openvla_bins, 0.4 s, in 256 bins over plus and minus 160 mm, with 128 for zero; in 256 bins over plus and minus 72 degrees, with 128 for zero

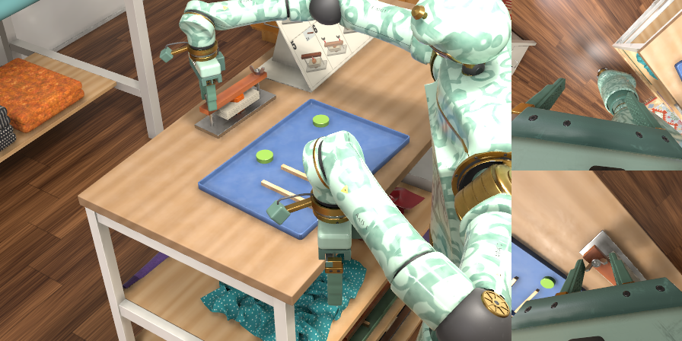R -112 -168 1888, 7 79 61, -33 -56 76, 45. L 123 153 1230, 7 79 61, 8 -61 79, 110. Base. Camera 1098, -6 -79 -61

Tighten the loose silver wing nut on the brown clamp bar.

128 128 127 123 60 76 105 128 128 128 128 128 128 255 128 128 128
